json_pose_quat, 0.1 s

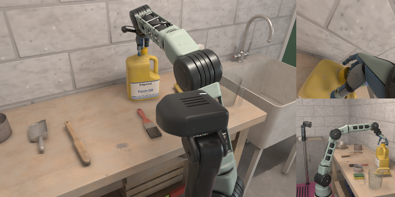R 918 -64 1140, 0 0 -100, 88 -48 0, 46, tips 14 -9 103, 23 73 106, 4 26 78, -12 82 102, -24 81 89. Camera -76 411 1560, 75 -39 -54, -46 -89 1
{"arm": {"position": [0.918, -0.064, 1.140], "rotation": [0.000, 0.860, 0.510, 0.002], "gripper": 0.046, "thumb": [0.014, -0.009, 0.103], "index": [0.023, 0.073, 0.106], "middle": [0.004, 0.026, 0.078], "ring": [-0.012, 0.082, 0.102], "little": [-0.024, 0.081, 0.089]}}

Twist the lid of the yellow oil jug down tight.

{"arm": {"position": [0.918, -0.063, 1.124], "rotation": [-0.005, 0.862, 0.506, 0.001], "gripper": 0.063, "thumb": [0.009, -0.020, 0.099], "index": [0.024, 0.080, 0.106], "middle": [0.005, 0.036, 0.090], "ring": [-0.013, 0.087, 0.102], "little": [-0.023, 0.081, 0.089]}}
